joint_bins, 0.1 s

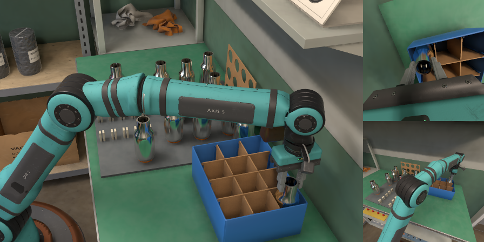R joints 26 29 61 0 90 -116, 853 -381 157, 0 0 -100, -100 -1 0, 40. Base. Camera 389 -1082 937, 20 78 -59, 97 -25 0

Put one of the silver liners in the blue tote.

128 128 128 128 128 128 125 128 128 128
